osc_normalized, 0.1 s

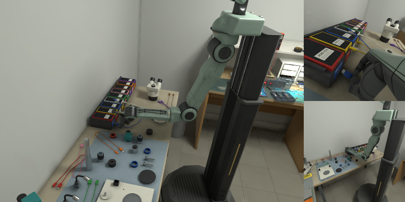R 606 -135 777, 35 -9 -93, -27 -96 0, 0, tips 23 47 129, 25 64 130, 9 54 76, -13 51 68. Base. Camera 572 1127 1745, -11 -85 -52, -99 9 6

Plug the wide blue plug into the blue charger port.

[0.000, 0.000, 0.000, 0.000, 0.000, 0.000, 1.00, 0.000, 0.000, 0.000, 0.000, 0.000, 0.000, 0.000, 0.000, 0.007, 0.000, 0.000, 0.006, 0.000, 0.000, 0.000]
